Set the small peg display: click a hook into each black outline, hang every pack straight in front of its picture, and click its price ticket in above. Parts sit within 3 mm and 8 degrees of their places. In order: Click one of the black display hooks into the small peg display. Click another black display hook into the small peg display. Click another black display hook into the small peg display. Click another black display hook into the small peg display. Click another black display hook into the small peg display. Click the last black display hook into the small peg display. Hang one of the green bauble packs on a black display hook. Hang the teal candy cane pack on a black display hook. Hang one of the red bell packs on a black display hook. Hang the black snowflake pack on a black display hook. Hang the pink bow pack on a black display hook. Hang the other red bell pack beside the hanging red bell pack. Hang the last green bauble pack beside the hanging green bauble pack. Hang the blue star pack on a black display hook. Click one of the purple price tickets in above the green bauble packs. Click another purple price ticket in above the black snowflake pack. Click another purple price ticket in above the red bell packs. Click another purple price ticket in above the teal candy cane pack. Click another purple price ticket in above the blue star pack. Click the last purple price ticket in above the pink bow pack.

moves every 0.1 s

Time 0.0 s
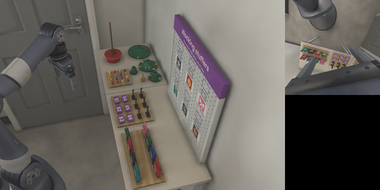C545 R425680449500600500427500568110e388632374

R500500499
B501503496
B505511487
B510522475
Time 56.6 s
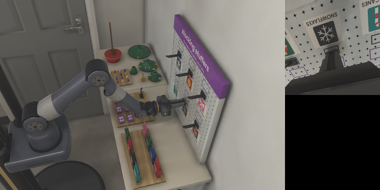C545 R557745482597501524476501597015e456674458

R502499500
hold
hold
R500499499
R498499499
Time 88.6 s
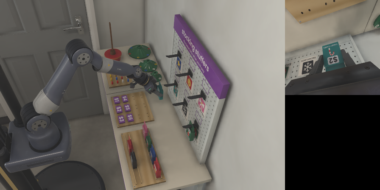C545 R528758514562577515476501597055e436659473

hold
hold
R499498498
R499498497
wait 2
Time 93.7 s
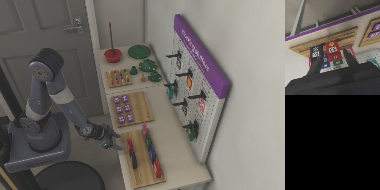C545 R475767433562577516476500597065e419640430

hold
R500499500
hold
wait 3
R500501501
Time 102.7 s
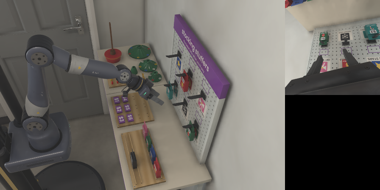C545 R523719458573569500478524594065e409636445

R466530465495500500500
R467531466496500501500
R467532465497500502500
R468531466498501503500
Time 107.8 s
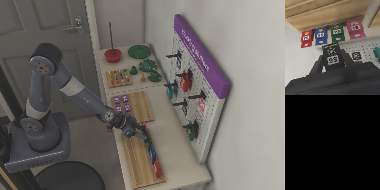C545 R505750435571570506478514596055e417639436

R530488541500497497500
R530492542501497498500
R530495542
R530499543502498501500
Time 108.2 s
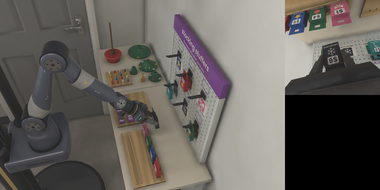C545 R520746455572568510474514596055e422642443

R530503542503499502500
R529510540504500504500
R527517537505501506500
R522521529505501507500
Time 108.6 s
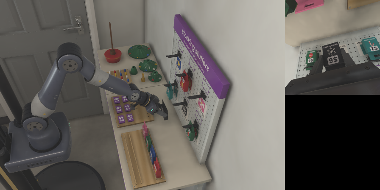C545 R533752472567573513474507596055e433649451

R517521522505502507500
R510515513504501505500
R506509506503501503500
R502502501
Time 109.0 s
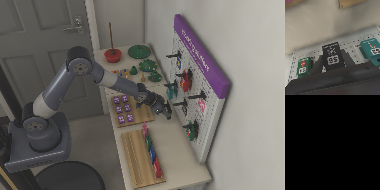C545 R537758477563577515476500597055e440655454

R500499500500500500500
hold
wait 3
R499499498
hold
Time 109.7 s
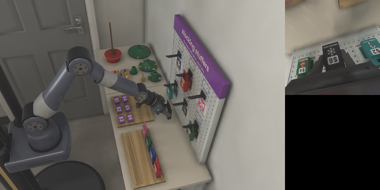C545 R537758477563577515476501597055e441655454

R499499498
hold
hold
hold
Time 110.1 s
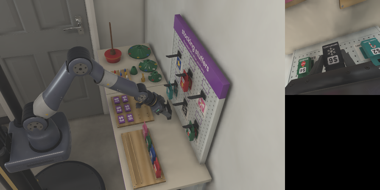C545 R537758477563577515476501597055e441655454

R506499501
R513500503
R518502504
R520503505
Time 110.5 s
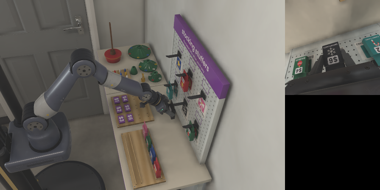C545 R544759478563577515476501597055e444658455

R520503505
R518501504
R513500503
R508500501
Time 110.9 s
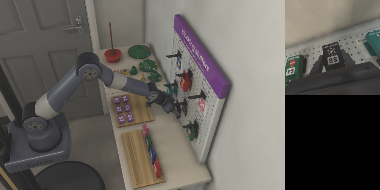C545 R551760480562577515476501597055e448663456

R504501500
R502501500
R500500500
hold
hold
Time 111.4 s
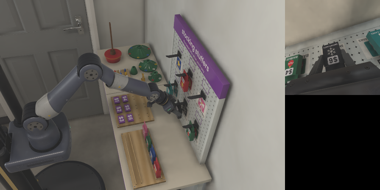C545 R552761480563577515476501597055e449665456

R499499499500500500517
hold
hold
hold
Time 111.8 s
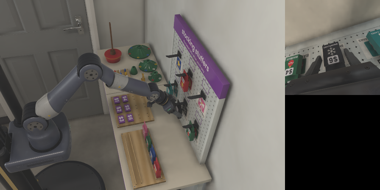C545 R552760480562577515476501597072e449665456

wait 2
R498498499
R495495499
R488491497
R480488494
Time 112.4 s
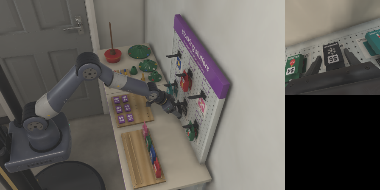C545 R550759480562577515476501597072e447662456

R470489490500500500493
R461492487499500499500
R455497484
R452501481498500499500
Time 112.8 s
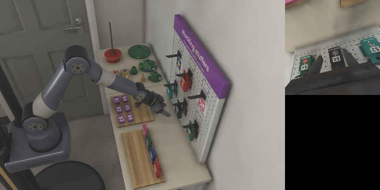C545 R534756475563576514476502597065e437652453

R453505479
R453508479499500501500
R453511478
R453513477
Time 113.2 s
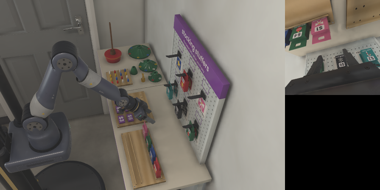C545 R513759466563576513476504597065e428645449

R457515479500500502500
R464516483501500502500
R474515488502500501500
R483512493502500500500
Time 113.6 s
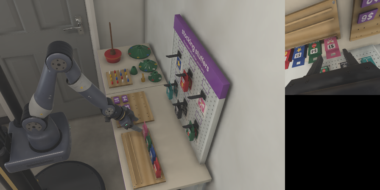C545 R497766459562577514476502597065e426644446

R491507497
R496503499501500500500
hold
hold
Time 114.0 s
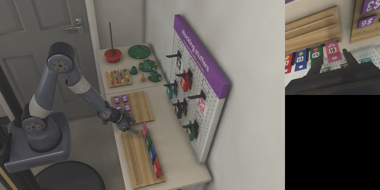C545 R495768458562577515476500597065e427644445

hold
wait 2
R501500500
hold
hold
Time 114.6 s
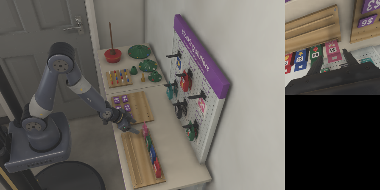C545 R495768458562577515476500597065e427645445

R499499500
hold
R500500500
R503504500
R507508501
R513515502500501500500
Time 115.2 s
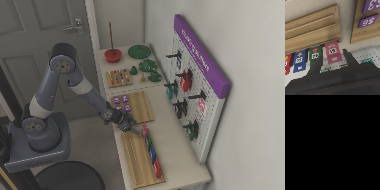C545 R497770458562577515476500597065e430646446

R518522503
R519523504
R516521504
R511514502
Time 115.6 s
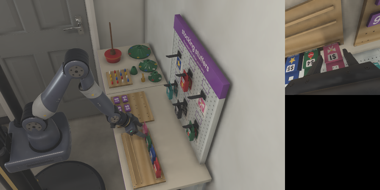C545 R505779460562577515477500597065e441654448

R506507501
R502502500
hold
hold
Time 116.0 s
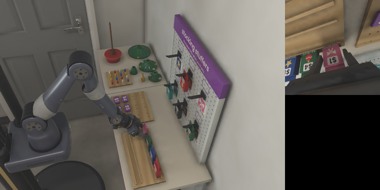C545 R506781460562577515477500597065e443656448

R499499499500500500488
hold
hold
hold
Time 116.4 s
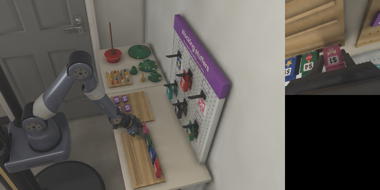C545 R506781460562577515477500597055e443656448

R500498500
R500493500
R500486500
R500475499499500500500
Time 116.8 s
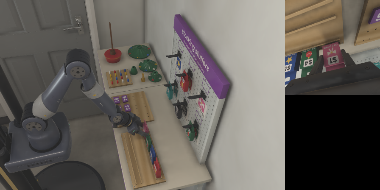C545 R507777460562577514477501597055e441654448

R501464498
R504456495497501499500
R509451491496502498500
R514449490496503498500
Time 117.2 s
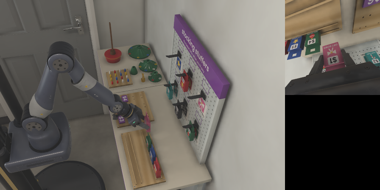C545 R509758458564576510479506598055e427644446

R518448487497503498500
R521451485498503497500
R525451484499503497500
R527454483500503498500
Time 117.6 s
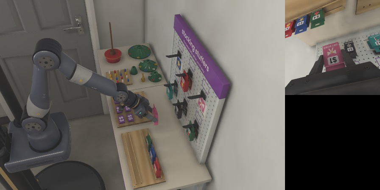C545 R518739453566575505483509598055e416639443

R528454482500502498500
R529455482501501498500
R530457483
R532461483502499500500
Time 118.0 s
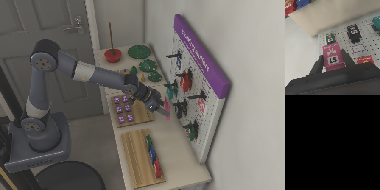C545 R533718444568573505485508599055e416639440

R533466485503497502500
R529475489504496503500
R524483494504495503500
R516491498502495503500
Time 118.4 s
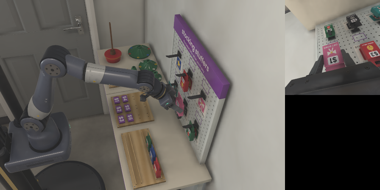C545 R545708440563576513478501598055e424643437

R509497500501497502500
hold
R500499500
R499499499500500499500
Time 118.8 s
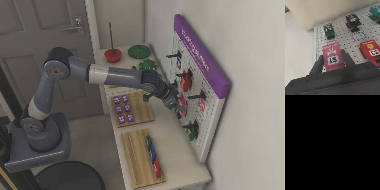C545 R546708440562577515476501597055e427644437

hold
hold
R506499501
R513500501
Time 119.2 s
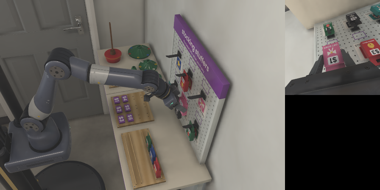C545 R547707440563576515476501597055e428645437

R517503503
R519503504
R519503505
R517502504
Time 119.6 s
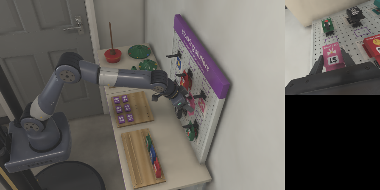C545 R557709442562577515476501597055e436650437

R513500503
R509500502
R504500501
R501501500
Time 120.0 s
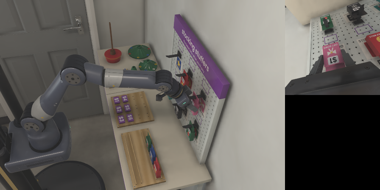C545 R561710443563577515476501597055e440653438

R500499500
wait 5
R498499499
hold
hold
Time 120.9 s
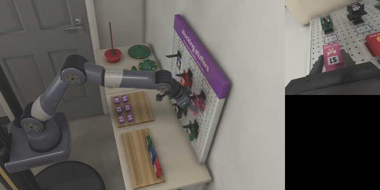C545 R561710443563576515476501597055e440653438

hold
R499499500500500500517
hold
hold
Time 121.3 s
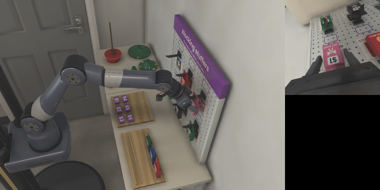C545 R561710443563577515476501597072e440653438

hold
R497497499
R494494498
R487491497500499500500
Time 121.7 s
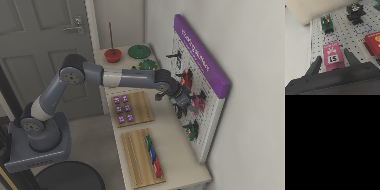C545 R559708443563577515476501597072e439652438

R478488494
R470491491501497499493
R466499488502495498500
R466510485502494498500
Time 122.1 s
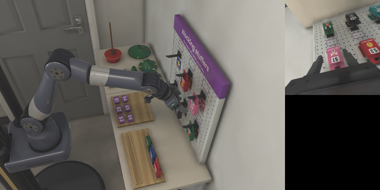C545 R546707439563575520471500596065e429645436

R468521481502494499500
R470530478502495500500
R471536475502498500500
R472537474502500501500
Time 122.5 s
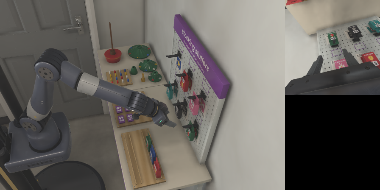C545 R533720429563574525466497594065e422642431

R472539474502501502500
R472540474502502502500
R473541474502503502500
R475541474501503502500
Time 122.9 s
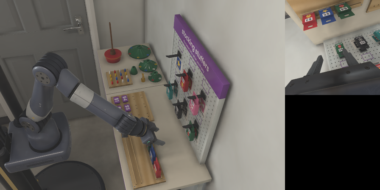C545 R522738418561575526469493595065e422643426

R476542474500504502500
R477541475499504502500
R478542476498504501500
R482540478497503500500
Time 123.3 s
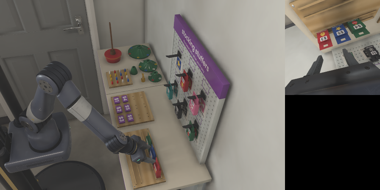C545 R513754408561576522474493596065e427646419

R486535482495502500500
R490526488495501500500
R494517493496500500500
R498508497
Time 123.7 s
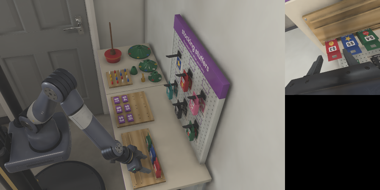C545 R509767402562577516476500597065e431651414

R499502499499500500500
R499500500
hold
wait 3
R501499501
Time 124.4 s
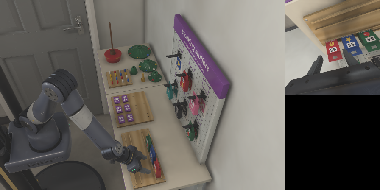C545 R509767402562577515476500597065e432651414

hold
hold
hold
R502504501
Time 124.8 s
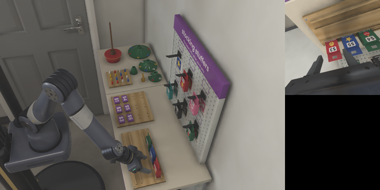C545 R509767402562577515476500597065e432651414

R506509502500501499500
R513517504
R518523505
R519524504
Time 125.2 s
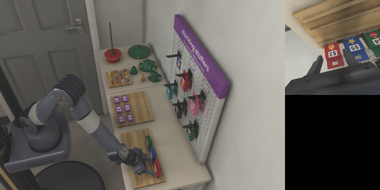C545 R515776404562577515477500597065e439657414

R517521504
R511514503
R506508502
R502503501
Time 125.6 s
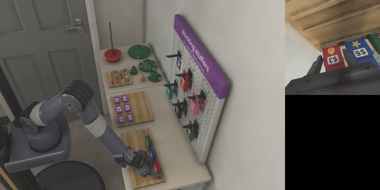C545 R520782405562577515477500597065e445663413

hold
hold
R499499500499501500488
hold
R499499500500500500500
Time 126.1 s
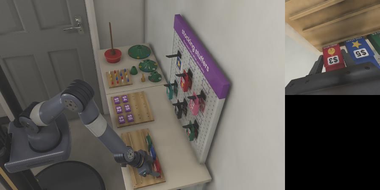C545 R520782405562577514477501597055e445663414

hold
R500498500
R500493500
R500487500
